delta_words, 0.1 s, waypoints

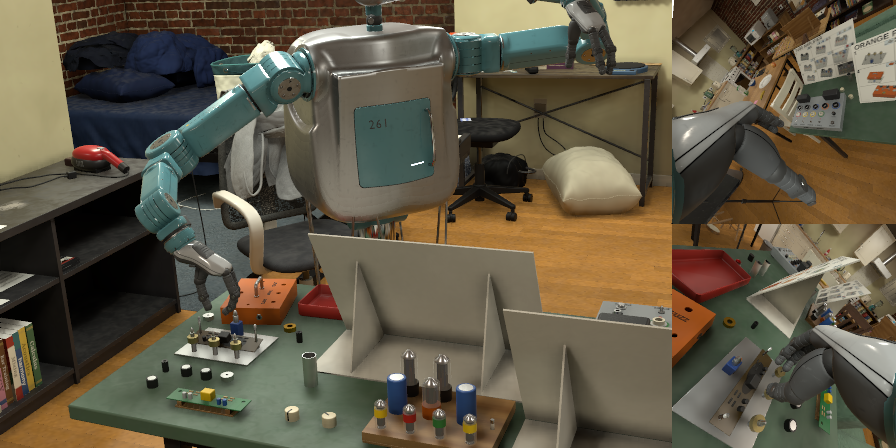R -278 706 1691, 0 100 0, 91 0 -41, 30, tips 15 24 124, 24 69 125, 6 70 126. L 515 314 1960, 0 100 0, -41 0 91, 96, tips 15 12 123, 21 -106 124, 4 -106 125. Base. Camera 807, -2 31 95, 100 6 0

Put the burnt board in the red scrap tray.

R right 3 down 25 away 6t500500500i500499500m500500500 L away 1 B500500500
